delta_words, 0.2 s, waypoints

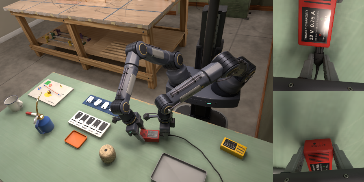R -76 841 584, 37 93 -6, 15 0 99, 55. L 42 842 577, 0 100 0, 14 0 99, 19. Camera 1667, -9 67 74, 99 13 0

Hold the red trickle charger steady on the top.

R down 1 tipleft 1 close 10 L left 3 close 18
